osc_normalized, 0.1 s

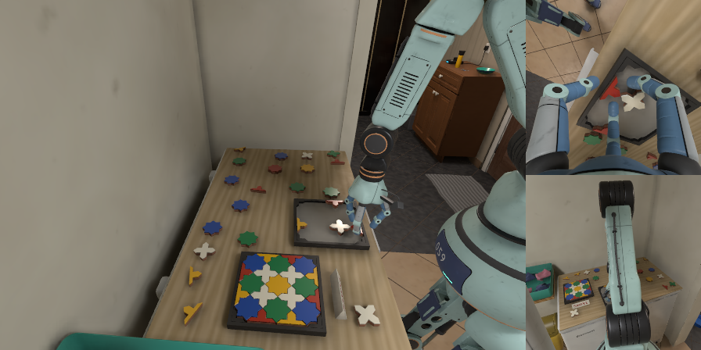R 303 -78 58, 0 3 -100, 100 4 0, 46, tips 0 -32 147, 27 15 147, -26 15 147. Base. Camera 513 549 591, 8 -85 -52, -100 -8 -1

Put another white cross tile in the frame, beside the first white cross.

[0.010, 0.138, 0.009, -0.005, 0.005, 0.013, 0.26, 0.000, 0.000, 0.000, 0.000, 0.000, 0.000, 0.000, 0.000, 0.000, 0.000, 0.000, 0.000]
